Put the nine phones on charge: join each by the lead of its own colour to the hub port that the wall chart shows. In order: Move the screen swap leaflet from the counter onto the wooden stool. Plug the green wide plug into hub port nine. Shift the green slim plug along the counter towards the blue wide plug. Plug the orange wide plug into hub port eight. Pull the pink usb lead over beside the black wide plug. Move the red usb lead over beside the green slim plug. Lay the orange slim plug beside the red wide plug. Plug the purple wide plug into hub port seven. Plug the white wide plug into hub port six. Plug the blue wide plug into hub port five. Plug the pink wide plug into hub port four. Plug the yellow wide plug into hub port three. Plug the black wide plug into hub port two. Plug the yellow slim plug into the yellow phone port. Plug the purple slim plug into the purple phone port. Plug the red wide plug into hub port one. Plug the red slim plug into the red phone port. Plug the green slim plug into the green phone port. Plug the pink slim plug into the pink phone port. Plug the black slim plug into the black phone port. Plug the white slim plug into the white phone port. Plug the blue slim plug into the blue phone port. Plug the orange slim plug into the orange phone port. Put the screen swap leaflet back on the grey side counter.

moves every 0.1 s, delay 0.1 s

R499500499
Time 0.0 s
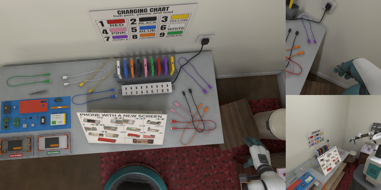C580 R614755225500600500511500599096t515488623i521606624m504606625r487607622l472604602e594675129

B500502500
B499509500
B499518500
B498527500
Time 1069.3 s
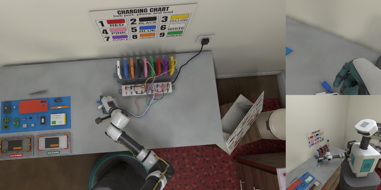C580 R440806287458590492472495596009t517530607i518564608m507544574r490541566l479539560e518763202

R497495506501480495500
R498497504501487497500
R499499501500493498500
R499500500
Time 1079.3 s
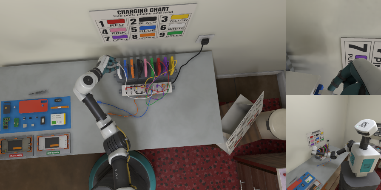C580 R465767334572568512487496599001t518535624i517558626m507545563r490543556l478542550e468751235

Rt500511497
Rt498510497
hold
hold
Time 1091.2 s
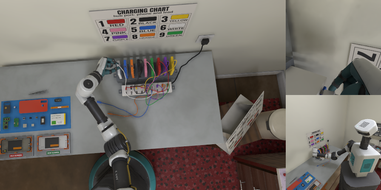C580 R465771334580557519475503597000t515536624i516557625m507545563r490543555l478542550e469754232

R501503498
R500501499
R500498499
R500498499
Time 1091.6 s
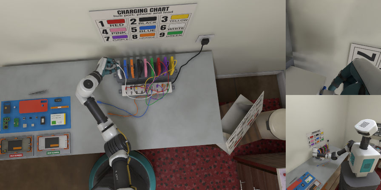C580 R465770334580557519475503597000t516536624i517557625m507545563r490543555l478542550e469754232

R500497499
Rt503516494i502484494
R500498499501501501500t502510497i501490497
R501499499502502505500
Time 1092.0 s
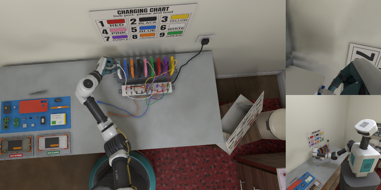C580 R465770334580557519475503597000t517536625i517557625m507545563r490543555l478542550e469753233

R502498499503503509500i501489496
R502499498502502507500t500510497
R501500498501501503500
R499500499
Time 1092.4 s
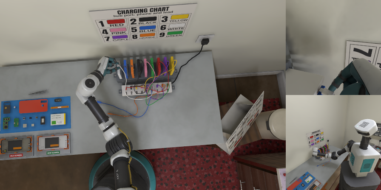C580 R466769334575563519478498597001t518535625i516558625m507545563r490543555l478542550e471754233

hold
hold
hold
R501500499496498503500
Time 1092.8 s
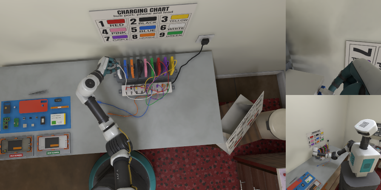C580 R466769334575564519478498597001t518535625i516558625m507545563r490543555l478542550e471754233

R502499499493496505500
R502499499494497504500t499511496
R501501499
R500501499
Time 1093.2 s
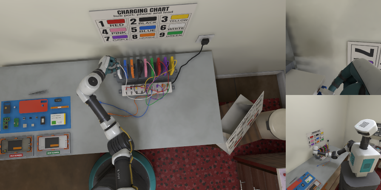C580 R466769334571568517474503597001t518535625i516558625m507545563r490543555l478542550e473753234

R500502499
hold
hold
R500501498500498500500
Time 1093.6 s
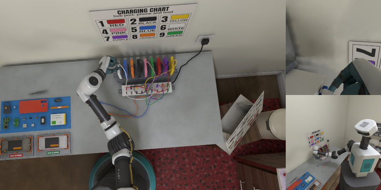C580 R466770334571569516474504597001t517535624i516558625m507545563r490543555l478542550e473753234

R500501498500497500500
R500501499500501500500
R500501500500505500500
R500500499500501500500
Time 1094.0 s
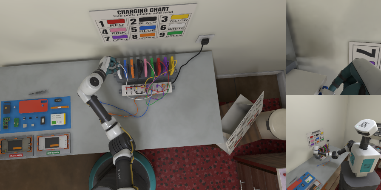C580 R467770334571569517473504596001t516535624i516558625m507545563r490543555l478542550e474753234

R500500498500496500500
R501501499500499500500
R500500499500504500500t500510497
R499500499500502500500
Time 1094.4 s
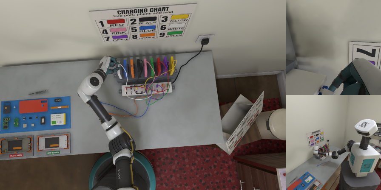C580 R467770334571569517473504596001t516535624i516558625m507545563r490543555l478542550e474753234

R499500498500497499500
hold
R501500499501500500500
hold
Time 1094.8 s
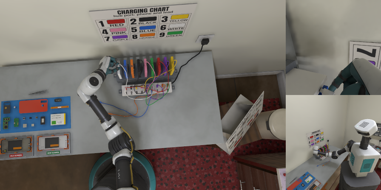C580 R467770334571568517473504596001t516535624i516558625m507545563r490543555l478542550e474753234

R500500499500501500500
R499500499
hold
hold
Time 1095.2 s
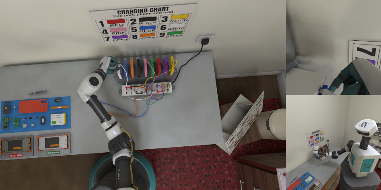C580 R467770334571568516474504597001t516535624i516558625m507545563r490543555l478542550e473753234

hold
R500500499
hold
R499500499
R497500499
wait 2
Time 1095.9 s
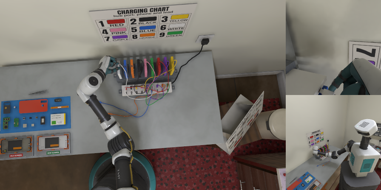C580 R466770334571569516474504597001t516535624i516558625m507545563r490543555l478542550e473753234

R500501499
hold
R500502499
hold
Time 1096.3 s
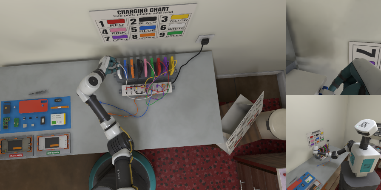C580 R466770334571568516474504597001t516535624i516558625m507545563r490543555l478542550e473753234

hold
hold
R500502499
hold
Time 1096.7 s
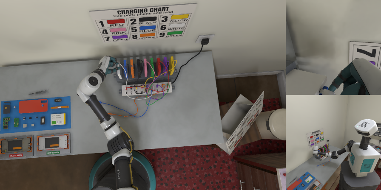C580 R466770334571568516474504597001t515535624i516558625m507545563r490543555l478542550e473753234

Rt500511497i502487496
Rt501514496i503485495
Rt501516495i503483493
Rt502518494i503481492
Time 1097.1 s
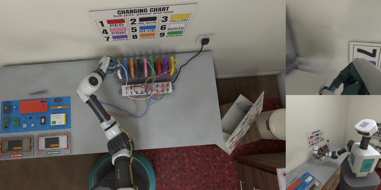C580 R466770334571568516474504597001t515535624i516558626m507545563r490543555l478542550e473753234

Rt503521492i504478490
R500500498t503523491i504477490
R499499498
R500498499t503521492i504479491
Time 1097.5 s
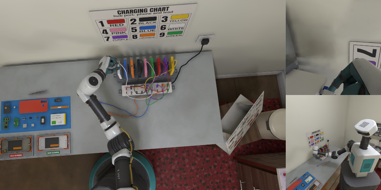C580 R466770334571568516474504597000t515536624i517557625m507545563r490543555l478542550e473753234

Rt502514495i501485494
R499499499502500500500t503510497i500489496
R498500499503500500500
Ri502490496
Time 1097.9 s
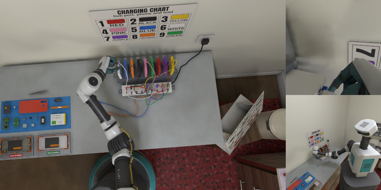C580 R466770334571568517474502597001t514535625i516557625m507545563r490543555l478542550e473753234

hold
hold
R500501499
hold
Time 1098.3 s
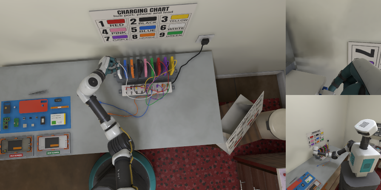C580 R466770334571568518474501597001t515535625i516557625m507545563r490543555l478542550e473753234

R500502499
hold
hold
hold
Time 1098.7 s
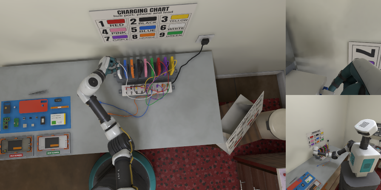C580 R466770334571568518474501597001t515535625i516557625m507545563r490543555l478542550e473754233

hold
hold
R499500499
hold
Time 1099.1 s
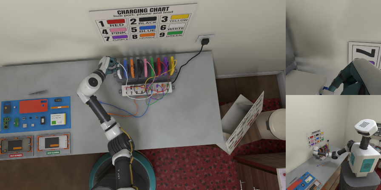C580 R466770334571568518474501597001t515535625i516557625m507545563r490543555l478542550e473754233

R500500499501500500500
R500500499502500500500
R500500499504500501500t503512497
hold
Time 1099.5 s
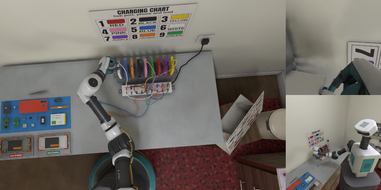C580 R466770334571568519474499597001t515535625i516557625m507545563r490543555l478542550e473754233

R501501499501500500500
R500501499
hold
R499502499
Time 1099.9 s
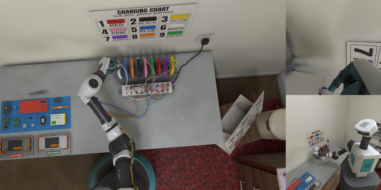C580 R466770334571568521474498597001t516535625i516557625m507545563r490543555l478542550e474754233

R500502499
Rt502513496i501489496
R500502499t503515495i502487495
Rt503518494i503485494
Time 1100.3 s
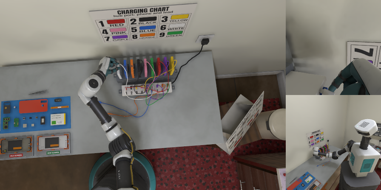C580 R466770334571568521474498597001t516535625i516557625m507545563r490543555l478542550e474755232

Rt503520493i503483493
Rt503522492i503480492
Rt504524490i504478490
Ri504479491
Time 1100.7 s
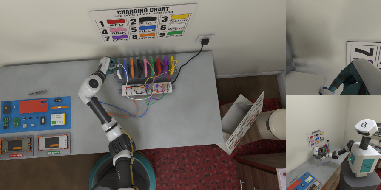C580 R466770334571568521474498597001t515535625i516557625m507545563r490543555l478542550e474755232

R499502499
Rt504523491
R498502499
R497502499
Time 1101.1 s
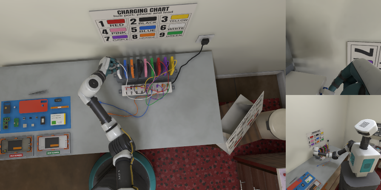C580 R466770334571568521474498597000t516536625i516557625m507545563r490543555l478542550e474755232

R497502499
R497502498
R497502498
R497502499
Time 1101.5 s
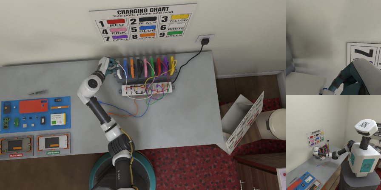C580 R465770334571568521474497597000t515536625i516557625m507545563r490543555l478542550e473754232

R498501499
R498500499
hold
R499500499t504521492i504480491
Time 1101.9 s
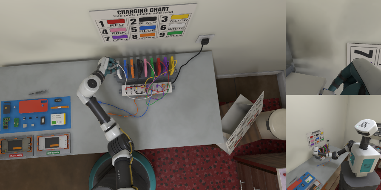C580 R465770334571568521474498597000t516536625i516557625m507545563r490543555l478542550e473754232

R501500498t503514495i502486495
R502500498t503510497i502490497
Rt502511497
hold
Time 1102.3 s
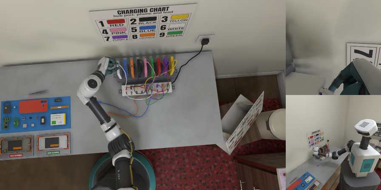C580 R465770334571568521474498597001t517535625i516558626m507545563r490543555l478542550e473755232

R500501499
R500502499
hold
R500502499t501512496i502486495
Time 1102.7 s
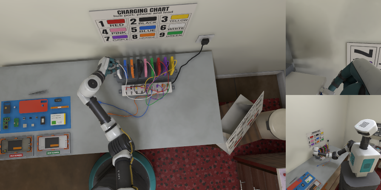C580 R465770334571568521474498597001t517536625i516558626m507545563r490543555l478542550e473755232

Rt501515495i502484494
R500503498t502517494i503481493
Rt502519493i503479491
Rt503521492i504477490
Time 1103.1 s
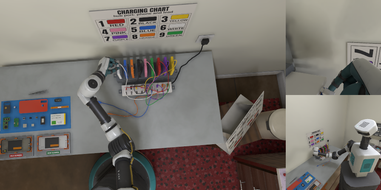C580 R465770334571568521474497597000t516536625i516558626m507545563r490543555l478542550e473755232

R499502499t503522491i504476489
hold
hold
R500500499
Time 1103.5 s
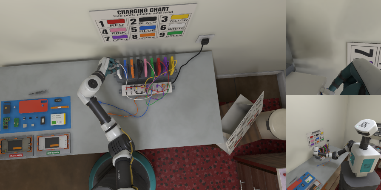C580 R465770334571568521474497597000t516536624i516558625m507545563r490543555l478542550e473755232

R500499499
R501498498
R502498498t501515495i503483494
R505499499t500509497i502489496
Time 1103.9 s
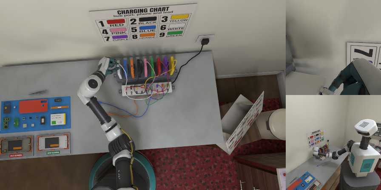C580 R466770334571568521474498597000t517536625i516558625m507545563r490543555l478542550e473755232

R507500499
R506501499t500510497
R504501499
R502503499
